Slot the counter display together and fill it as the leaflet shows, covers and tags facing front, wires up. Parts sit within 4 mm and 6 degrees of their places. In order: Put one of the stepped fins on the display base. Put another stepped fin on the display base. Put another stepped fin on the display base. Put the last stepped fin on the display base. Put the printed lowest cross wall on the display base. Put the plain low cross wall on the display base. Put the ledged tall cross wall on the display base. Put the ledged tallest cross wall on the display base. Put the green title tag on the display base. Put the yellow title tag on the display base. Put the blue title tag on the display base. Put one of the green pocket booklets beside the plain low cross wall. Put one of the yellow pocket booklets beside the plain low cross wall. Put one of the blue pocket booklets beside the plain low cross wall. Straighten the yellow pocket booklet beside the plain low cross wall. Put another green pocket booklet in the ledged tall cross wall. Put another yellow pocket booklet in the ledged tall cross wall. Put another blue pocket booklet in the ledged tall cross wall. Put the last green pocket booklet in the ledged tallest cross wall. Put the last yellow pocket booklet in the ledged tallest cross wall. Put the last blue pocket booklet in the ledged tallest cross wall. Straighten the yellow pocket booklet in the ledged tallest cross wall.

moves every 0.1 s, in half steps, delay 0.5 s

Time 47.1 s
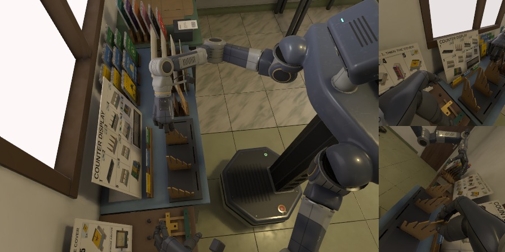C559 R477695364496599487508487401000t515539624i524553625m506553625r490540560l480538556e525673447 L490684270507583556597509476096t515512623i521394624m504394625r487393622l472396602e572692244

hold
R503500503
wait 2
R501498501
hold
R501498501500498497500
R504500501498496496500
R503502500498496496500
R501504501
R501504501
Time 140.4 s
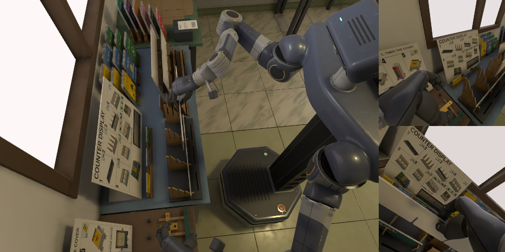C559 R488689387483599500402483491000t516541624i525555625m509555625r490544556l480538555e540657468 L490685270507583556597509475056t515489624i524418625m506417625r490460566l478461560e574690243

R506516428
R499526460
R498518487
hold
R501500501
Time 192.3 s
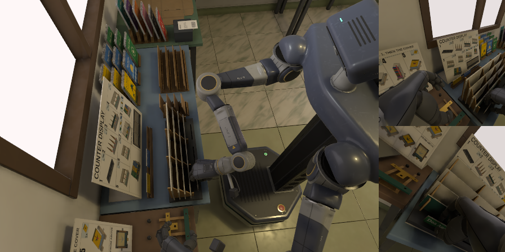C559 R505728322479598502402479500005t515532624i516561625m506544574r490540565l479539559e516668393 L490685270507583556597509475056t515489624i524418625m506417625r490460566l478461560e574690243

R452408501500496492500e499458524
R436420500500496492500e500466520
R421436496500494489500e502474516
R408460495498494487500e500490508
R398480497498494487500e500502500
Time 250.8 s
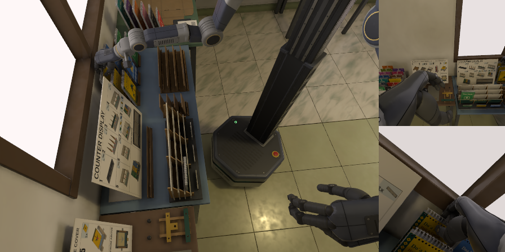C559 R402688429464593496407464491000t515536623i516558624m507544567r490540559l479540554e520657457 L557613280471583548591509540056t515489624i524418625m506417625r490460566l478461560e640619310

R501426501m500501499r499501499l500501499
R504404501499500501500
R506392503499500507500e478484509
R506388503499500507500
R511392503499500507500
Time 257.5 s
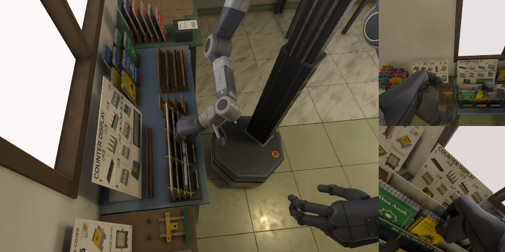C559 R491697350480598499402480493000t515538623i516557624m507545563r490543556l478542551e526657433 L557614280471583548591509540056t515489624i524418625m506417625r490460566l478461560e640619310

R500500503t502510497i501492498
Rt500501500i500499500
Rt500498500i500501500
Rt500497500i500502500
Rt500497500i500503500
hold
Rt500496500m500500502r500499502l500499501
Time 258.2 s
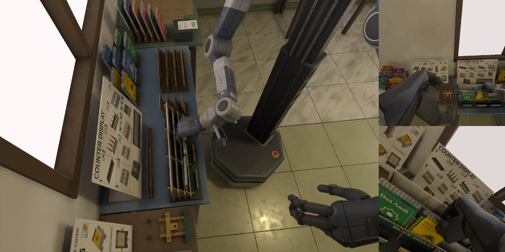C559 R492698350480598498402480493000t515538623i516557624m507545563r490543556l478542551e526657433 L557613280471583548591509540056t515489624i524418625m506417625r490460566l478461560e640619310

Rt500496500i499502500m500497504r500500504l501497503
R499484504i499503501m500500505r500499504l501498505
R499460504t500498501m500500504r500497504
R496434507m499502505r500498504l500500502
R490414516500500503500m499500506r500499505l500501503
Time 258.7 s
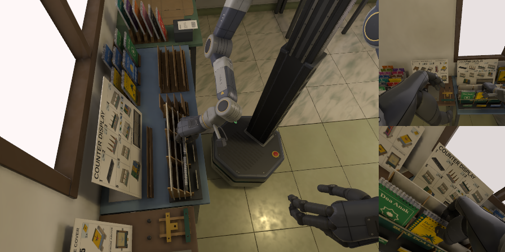C559 R492698350480598498402480493004t515533624i516561625m507545563r490543556l478542551e526657433 L557614280471583548591509540056t515489624i524418625m506417625r490460566l478461560e640619310

R474422536r500501503
R453452563500500503500m500499503r500500502l500500502
R440476583500500503500r500500501l500500501
R434488589499500504500m500500501
R434492589500500506500l501500501
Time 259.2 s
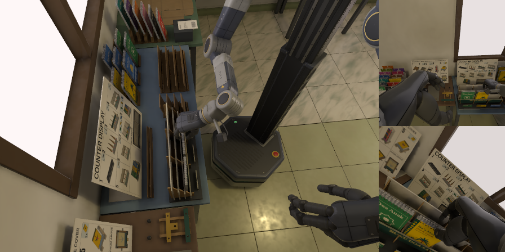C559 R491688351480598498402480493010t515529624i515564626m506544570r490540563l479539556e525656433 L557614280471583548591509540056t515489624i524418625m506417625r490460566l478461560e640619310

R435492588
R435492585500498506500
R435494585
R435494588499500504500
R435492588499500504500
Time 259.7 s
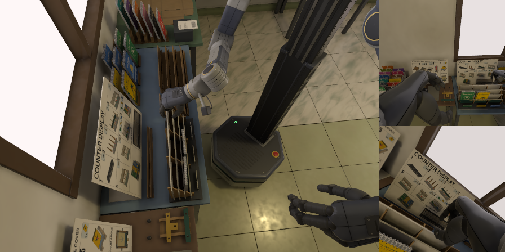C559 R477678370477597498403477493010t515529625i515564626m506543574r490540566l478540559e530660444 L557613280471583548591509540056t515489624i524418625m506417625r490460566l478461560e640619310

R435492588500500506500
R434492586500500506500
R434492586499500504500
R435492588499500504500
R435492588500500506500e479500508
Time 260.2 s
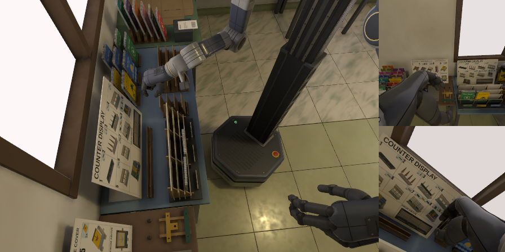C559 R459676393473596497404473492010t515529625i515564626m506544574r490540566l479539559e543663453 L557614280471583548591509540056t515489624i524418625m506417625r490460566l478461560e640619310

R435492588
R435492588499500504500
R435492585499500504500
R435492588500500506500
R435492588
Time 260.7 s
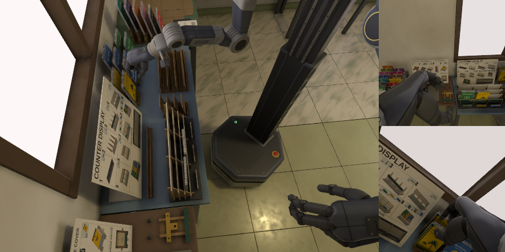C559 R440674416470595497405470491010t515529625i515564626m506544574r490540566l479539559e546663454 L557614280471583548591509540056t515489624i524418625m506417625r490460566l478461560e640619310

R437492586499500504500
R437492586500500506500
R435498582500500506500
R438506573e451476536
R450520555500500503500
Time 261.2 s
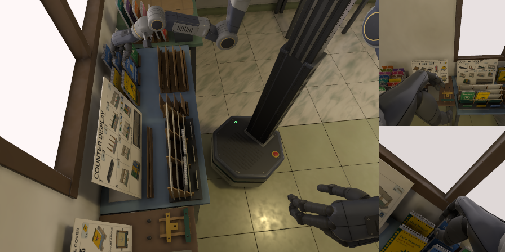C559 R422672439466594497406466491010t515529625i515564626m506544574r490540566l479539559e536662457 L557613280471583548591509540056t515489624i524418625m506417625r490460566l478461560e640619310

R465534530
R482532507
R494514500
hold
hold
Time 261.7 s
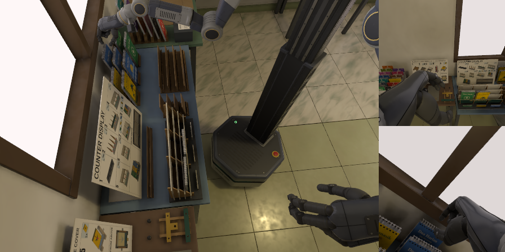C559 R404672461463593496408463491010t515529625i515564626m506544574r490540566l479539559e522657465 L557613280471583548591509540056t515489624i524418625m506417625r490460566l478461560e640619310

hold
hold
hold
R503500497
hold
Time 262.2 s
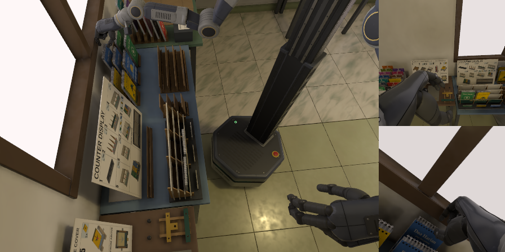C559 R400677463463593497408462491010t515529625i515564626m506544574r490540566l479539559e519655467 L557613280471583548591509540056t515489624i524418625m506417625r490460566l478461560e640619310

hold
hold
R497512503
R494526503
R492532500
R490532502
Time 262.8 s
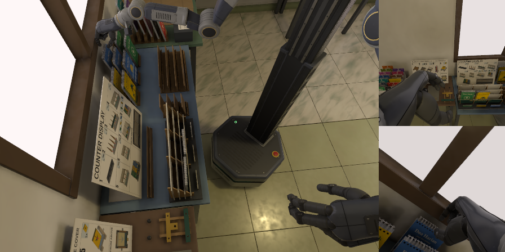C559 R400677462462593497408462491010t515529625i515564626m506544574r490540566l479539559e519655467 L557613280471583548591509540056t515489624i524418625m506417625r490460566l478461560e640619310

R496532502
R504530501
R506518500
R504504501
hold
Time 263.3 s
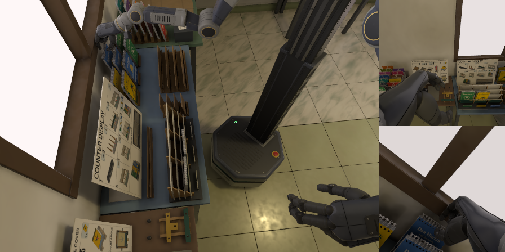C559 R398683463463593497408462491010t515529625i515564626m506544574r490540566l479539559e519655467 L557613280471583548591509540056t515489624i524418625m506417625r490460566l478461560e640619310

hold
Rt500505500i500495500
Rt500506500i500494500
Rt500506500i501494500
Rt500506500i500497500
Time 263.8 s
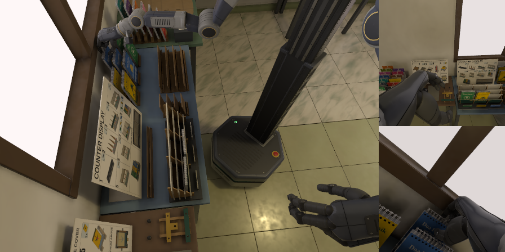C559 R398688463462593497408462491010t515529625i515564626m506544574r490540566l479539559e519655466 L557613280471583548591509540056t515489624i524418625m506417625r490460566l478461560e640619310

Rt501508497i501491497m500500499r500500499
Rt502515494i503483493m500500497r500500497l500500497
Rt502521491i504477490
Rt502522491i503481492m500500497r500500497
Rm500500497r500500497l501501498
R500500500499498501500m500500497l501501498
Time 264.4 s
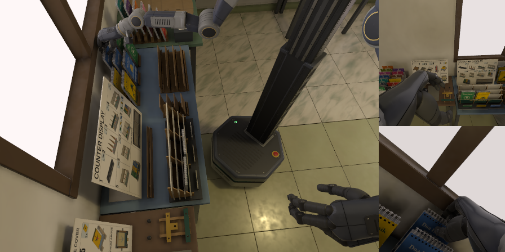C559 R398688463463593497408462491003t515534625i515561626m506544574r490540566l479539559e519655466 L557613280471583548591509540056t515489624i524418625m506417625r490460566l478461560e640619310

Rm500500497r500500497l501501498
Rm500500497l500500498
Rm500500497r500501497l500500498
hold
R501498501500500500500t503521492m500500497r500501498l500501498
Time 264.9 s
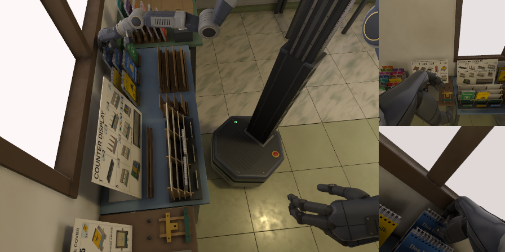C559 R399688463463593496408463491000t515535624i516557625m506544570r490540561l479540556e519655466 L557613280471583548591509540056t515489624i524418625m506417625r490460566l478461560e640619310

R504496501503500486500
R509494503502500472500
R509494503502500466500i503483493m500501499r499501499
R509490503503500465500
R506470503504500473500
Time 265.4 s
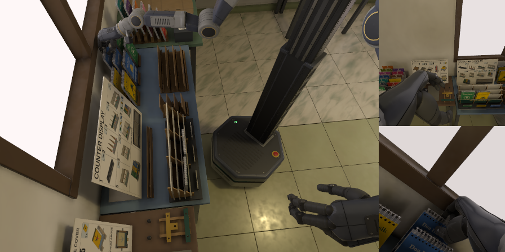C559 R398688463463593496408463490000t515535624i516557625m506544566r490541558l479541553e519655467 L557613280471583548591509540056t515489624i524418625m506417625r490460566l478461560e640619310

R501446501503500486500
R504418501500500497500
R507398501499500504500
R506390503499500507500e485484516
R507390501500500508500e482480516
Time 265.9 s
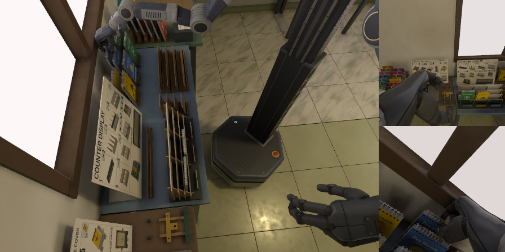C559 R401687463490599499401489490000t515536624i516555624m506545563r490542556l478542551e510650468 L557613280471583548591509540056t515489624i524418625m506417625r490460566l478461560e640619310

R513394495500500508500e482480510
R521404487499500507500
R543436464499500504500
R567470439
R579494429
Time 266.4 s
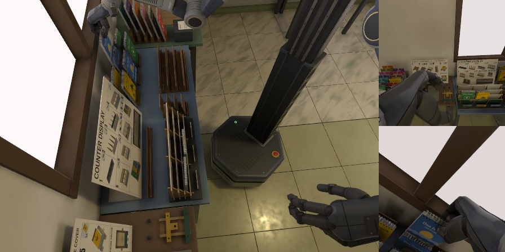C559 R402662463489599499401489490000t515536624i516555624m506545563r490542556l478542551e505645471 L557613280471583548591509540056t515489624i524418625m506417625r490460566l478461560e640619310

R582504426
R579508426
R579508426e538528478
R579508426e538524481
R579508426e536522477
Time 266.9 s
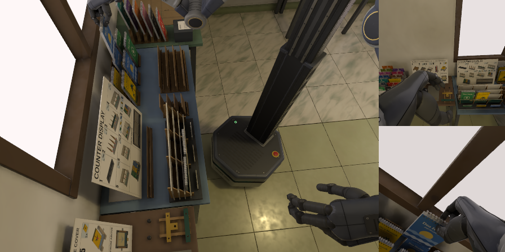C559 R413645453484599499402484490000t515536624i516555624m506545563r490542556l478542551e505646470 L557613280471583548591509540056t515489624i524418625m506417625r490460566l478461560e640619310

R580508428e533520474
R580506428e532518475
R578506428t504520492r500501499e528514477
R578508428e522510480
R579508429e518508481
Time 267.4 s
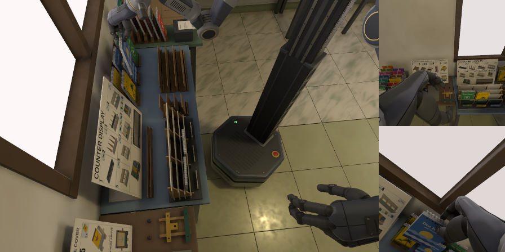C559 R434647433484599498402484490000t515536624i516555624m506545563r490542556l478542551e516654464 L557613280471583548591509540056t515489624i524418625m506417625r490460566l478461560e640619310

R578506430e512506481
R576506429e502504480
R578506428e494502478
R578506428e488498475
R575508430e482494472
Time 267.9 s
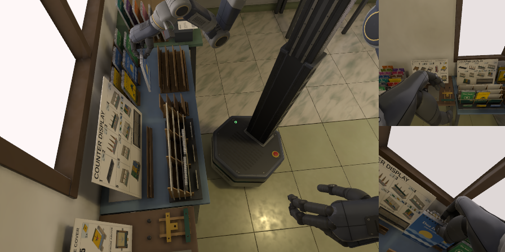C559 R456649412484599498402484490000t516536624i516555624m506545563r490543556l478542551e526659457 L557614280471583548591509540056t515489624i524418625m506417625r490460566l478461560e640619310

R572514433500500500500e484494471
R565524441e494498475
R542542459499500501500e515506495
R519558480499500504500e539514518
R504564493
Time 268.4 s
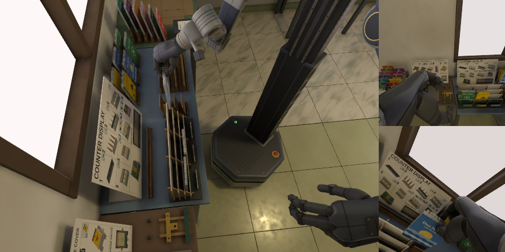C559 R477651392484599498402484490000t516536624i516555624m506545563r490543556l478542551e527659451 L557613280471583548591509540056t515489624i524418625m506417625r490460566l478461560e640619310

R497564500500498503500
R496556502499498504500
R499546501499500504500
R499526501
R500508503
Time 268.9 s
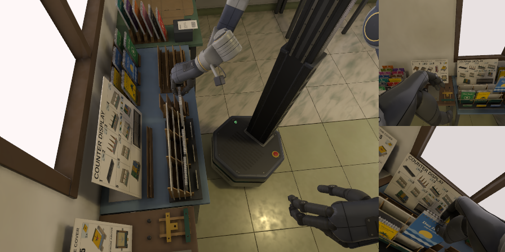C559 R489662380481598498402481490000t516536624i516555624m506545563r490543556l478542551e529660448 L557614280471583548591509540056t515489624i524418625m506417625r490460566l478461560e640619310

hold
hold
hold
hold
R499498504
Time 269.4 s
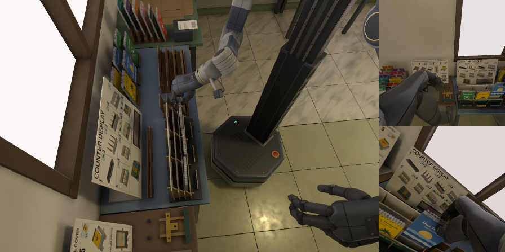C559 R488674379479598498403479490000t516536624i516555624m506545563r490543556l478542551e541662453 L557613280471583548591509540056t515489624i524418625m506417625r490460566l478461560e640619310

R497498506
hold
hold
hold
R504506501
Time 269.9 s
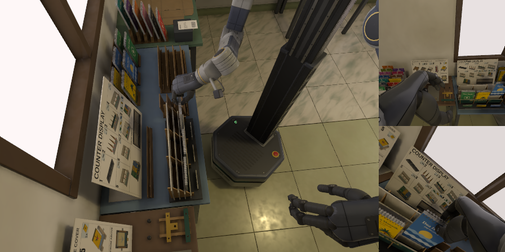C559 R488674379479598498403479490000t516536624i516555624m506545563r490543556l478542551e542662453 L557613280471583548591509540056t515489624i524418625m506417625r490460566l478461560e640619310

R506512500500500497500
R503516500
R499520501
R494530503
R493540504
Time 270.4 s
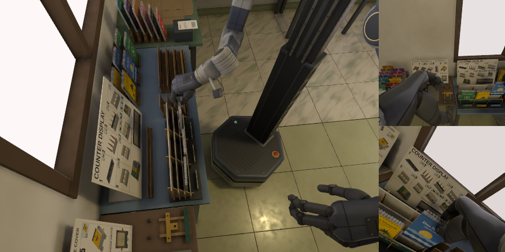C559 R488674380479598498403479490000t516536624i516555624m506545563r490543556l478542551e542662454 L557614280471583548591509540056t515489624i524418625m506417625r490460566l478461560e640619310

R497552503
R500560503
R503560503
R504552504
R504536504t503521492i503485494
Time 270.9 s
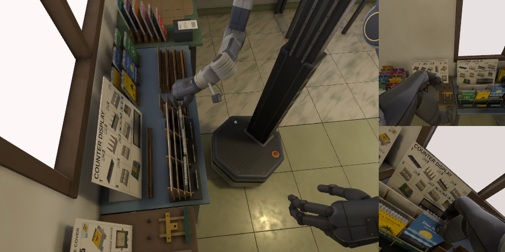C559 R488680379480598498402480490000t516536624i516555624m506545563r490543556l478542551e545663454 L557614280471583548591509540056t515489624i524418625m506417625r490460566l478461560e640619310

R502520504
R500508503
hold
hold
R500494503
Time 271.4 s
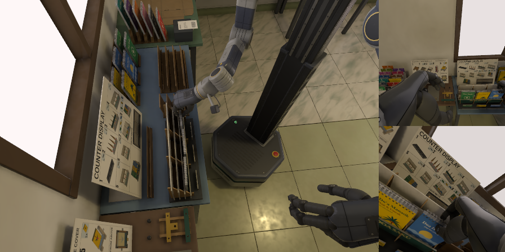C559 R488695379480598498402480490000t516536624i516555624m506545563r490543556l478542551e552663456 L557614280471583548591509540056t515489624i524418625m506417625r490460566l478461560e640619310

R500488503
R499492501
R496498502
R497504503
R500506503
R500506503
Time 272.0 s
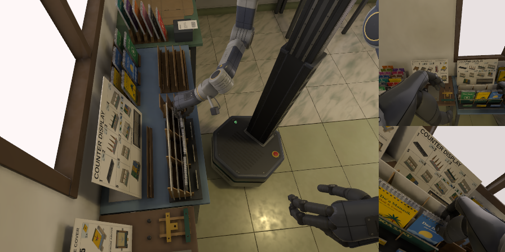C559 R488698379480598498402480490000t516537624i518556625m506545563r490543556l478542551e553663457 L557614280471583548591509540056t515489624i524418625m506417625r490460566l478461560e640619310

hold
hold
R500496503
R500492503500502500500
R499492504500508500500t504519492i501484493
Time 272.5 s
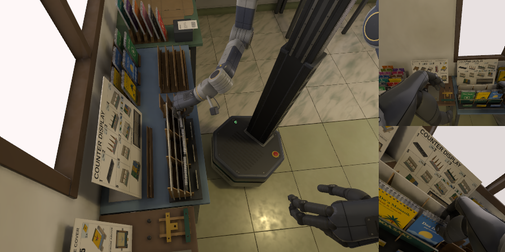C559 R487698379480598498402480490000t516537624i518556625m506545563r490543556l478542551e553663456 L557614280471583548591509540056t515489624i524418625m506417625r490460566l478461560e640619310

R499496504500512500500
R500498503500510500500
hold
hold
hold
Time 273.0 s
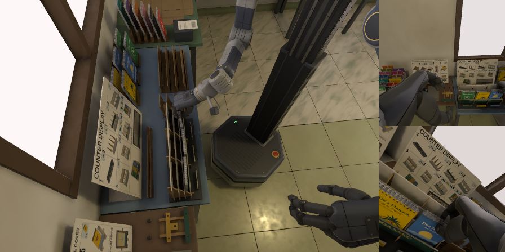C559 R487697379480598499402480492000t516537624i518556625m506545563r490543556l478542551e552663456 L557614280471583548591509540056t515489624i524418625m506417625r490460566l478461560e640619310

R499498504
R497500506
R497502506
R499502504
R499502504
R500502503
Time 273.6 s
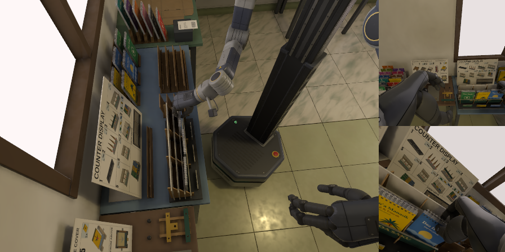C559 R487697379480598500402480497000t516537624i516556625m506545563r490543556l478542551e548663455 L557613280471583548591509540056t515489624i524418625m506417625r490460566l478461560e640619310

R500502503
hold
hold
Rl501499503
hold
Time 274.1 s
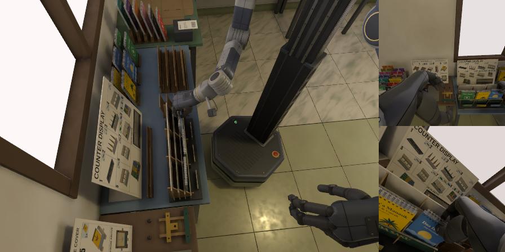C559 R487698380480598500402480497000t516537624i516556625m506545563r490543556l478542551e549663456 L557614280471583548591509540056t515489624i524418625m506417625r490460566l478461560e640619310

hold
Rl501499502
hold
Rl501499501
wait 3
R500498503
R503496503500498503500
R503496503502496504500
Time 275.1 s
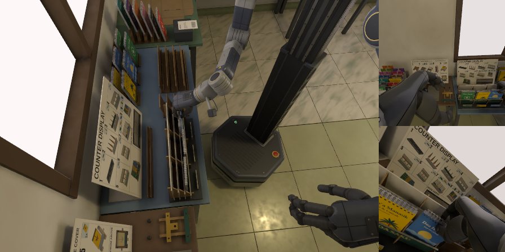C559 R487698380480598500402480497000t516537624i516556625m506545563r490543556l479539555e549663455 L557614280471583548591509540056t515489624i524418625m506417625r490460566l478461560e640619310

R504496501503496506500
R506496500503496506500
R507498501502494504500
R503498503502496504500
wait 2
R500498503499498499500
R500498503499496499500
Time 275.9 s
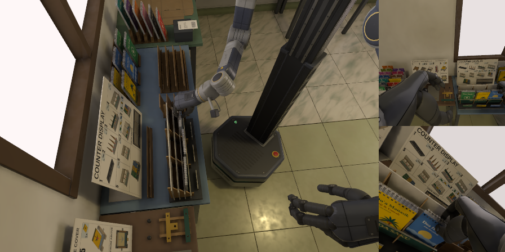C559 R488697379477597501403477494000t516537624i516556625m506545563r490543556l479539555e550663456 L557613280471583548591509540056t515489624i524418625m506417625r490460566l478461560e640619310

R500498503500494500500
R500496503500494500500
R502496504500494500500
hold
R500500503499498501500
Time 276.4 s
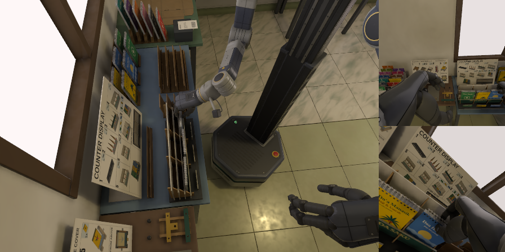C559 R488697379476597501403476491000t516537624i516556625m506545563r490543556l479539555e552663456 L557614280471583548591509540056t515489624i524418625m506417625r490460566l478461560e640619310

hold
hold
hold
R500498503500498500500
R500498503500498497500
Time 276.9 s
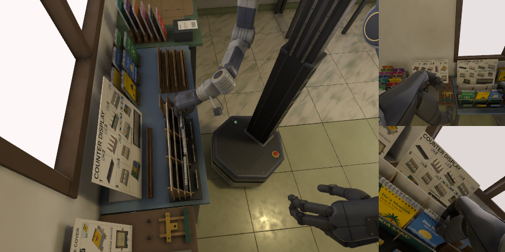C559 R488697379476597500404476486000t517537624i516556625m506545563r490543556l479539555e554662457 L557613280471583548591509540056t515489624i524418625m506417625r490460566l478461560e640619310

R499498504500498497500
R499498504500496500500
R502498504499496499500
R502498504
R500498503500498500500
hold
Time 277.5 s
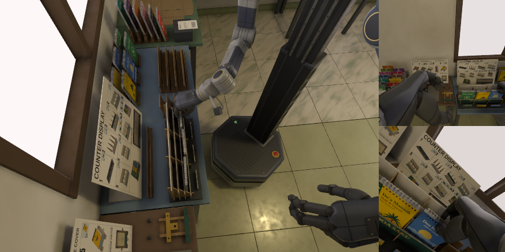C559 R488697379476597500404476485000t517537624i516556625m506545563r490543556l479539555e555662457 L557614280471583548591509540056t515489624i524418625m506417625r490460566l478461560e640619310

hold
R501500501
hold
R503502503
R502504504
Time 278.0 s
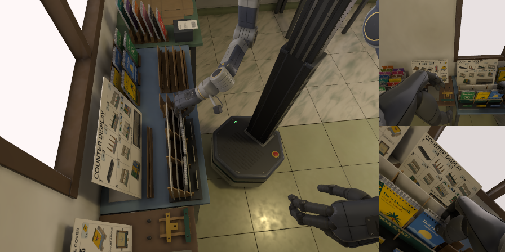C559 R488697379477597499404477483000t517537624i516556625m506545563r490543556l479539555e557662457 L557613280471583548591509540056t515489624i524418625m506417625r490460566l478461560e640619310

R500504503
R500502503
R500502503
hold
hold
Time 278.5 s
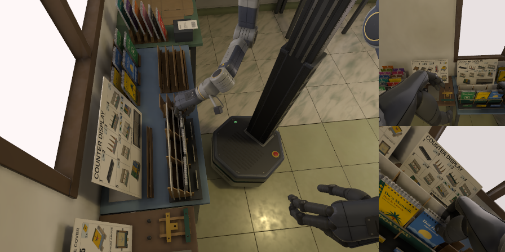C559 R488698379477597499404477482000t517537624i516556625m506545563r490543556l479539555e557662457 L557614280471583548591509540056t515489624i524418625m506417625r490460566l478461560e640619310

Rt502515494i502488495l500499501
Rt501505499i501496499
Rt500499500i500501500l500501500
Rt500498500i500502500l500501499
Rt500497500i499503500
Rt500496500i499504500l501500500
Rt499495500i499505500m500498503r500498504l501500502
Rm500499504r500499503
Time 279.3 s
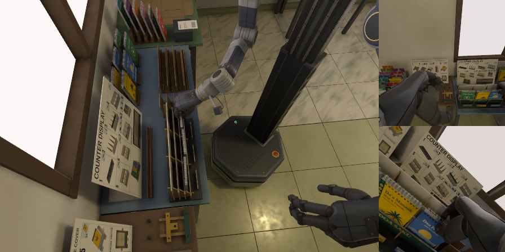C559 R488698379477597499404477482000t517536624i516557625m506545563r490543556l479539555e557662458 L557614280471583548591509540056t515489624i524418625m506417625r490460566l478461560e640619310

Rt499497500m500499508r500498507
Rr500499504l500500502
R500496503m500500503
R500476503m500500502r500500502l500500502
R501454499m500500502r500500502
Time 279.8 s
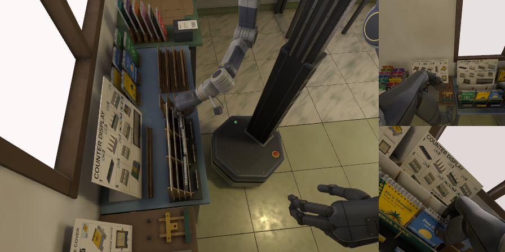C559 R488698379477597499404477482007t516531624i515563625m506544565r490542558l479539556e557662458 L557614280471583548591509540056t515489624i524418625m506417625r490460566l478461560e640619310

R504446484499500499500r500500502l501500501
R505450466499502499500m500500502r500500502l501500501
R507470438498504496500r500500502e365492453
R508490416498506493500e354478427
R508498411500508492500
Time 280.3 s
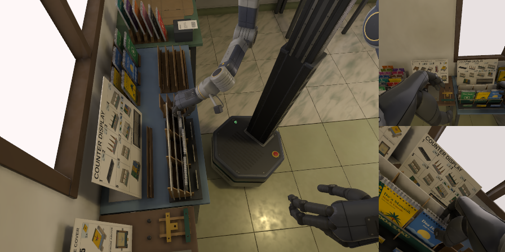C559 R488695379477597499404477483010t516529624i515564625m507543572r490540563l478539558e557662457 L557614280471583548591509540056t515489624i524418625m506417625r490460566l478461560e640619310

R512498412497506492500
R510502435497504494500
R508506460498504496500
R504504484
R501502499
